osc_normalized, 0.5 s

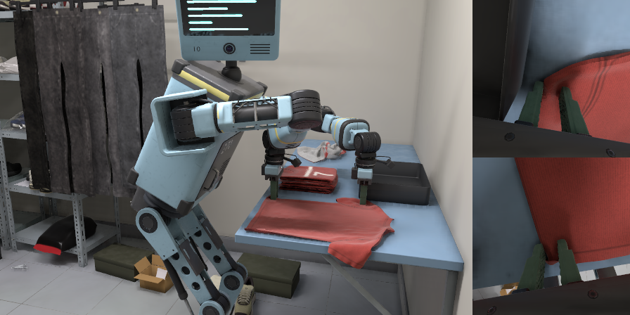R 258 47 838, 1 1 -100, 2 -100 -1, 18. L 566 96 836, 1 -1 -100, 1 -100 1, 23. Base. Camera 567 -1427 1361, -29 93 -25, 96 29 0

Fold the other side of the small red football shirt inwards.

[-0.005, 0.000, -0.026, 0.000, 0.000, 0.000, 0.67, -0.001, 0.004, 0.001, 0.000, 0.000, 0.000, 0.58, 0.000, 0.000, 0.000]
